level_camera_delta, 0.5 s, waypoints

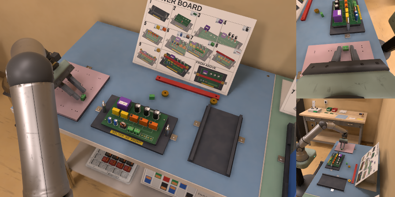R -210 732 641, 73 62 -30, -38 0 -92, 28. Base. Camera 760, 4 76 65, 100 -6 0

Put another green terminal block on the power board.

R504466501532552517497 B500500500
